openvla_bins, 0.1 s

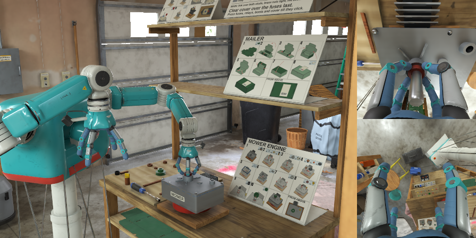R -215 98 1024, 2 98 22, 32 -21 92, 126, tips 0 -73 123, 72 0 123, 0 72 123, -72 0 123. L 43 236 1610, 0 98 22, 100 1 -7, 35, tips 0 24 123, 22 0 122, 0 -25 123, -23 0 122. Base. Camera 751, -2 -98 -21

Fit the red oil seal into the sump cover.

128 128 128 128 128 128 255 128 128 128 128 128 128 128 128 128 128 128 128 128 128 128 128 128 128 73 128 128 128 128 128 128 128 129 128 127 128 128 128 128 128
